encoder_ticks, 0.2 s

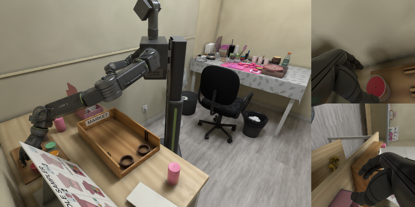R joints 39 42 -63 120 88 -57 -100, 363 1 117, 39 52 -76, -80 60 -1, 34, tips 13 16 104, 20 62 105, 6 63 105, -8 34 55, -18 33 50. L joints 75 59 -96 55 55 -54 89, 587 589 100, 13 -4 -99, -33 -95 0, 41, tips 13 -3 105, 12 -76 105, 5 -37 63, -8 -34 55, -18 -33 50. Torso joints 741. Base. Camera 69 1118 682, -3 -86 -51, -100 3 1
2497,2528,1329,3408,3051,1405,911,34,13,16,104,20,62,105,6,63,105,-8,34,55,-18,33,50,2903,2720,954,2676,2677,1436,3057,41,13,-3,105,12,-76,105,5,-37,63,-8,-34,55,-18,-33,50,741,0,0,2048

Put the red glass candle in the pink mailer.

2497,2528,1329,3407,3052,1404,910,34,13,16,104,20,63,105,6,63,105,-8,34,55,-18,33,49,2877,2696,954,2637,2680,1463,3062,41,13,-3,105,12,-76,105,5,-37,63,-8,-34,56,-18,-33,50,741,0,0,2048
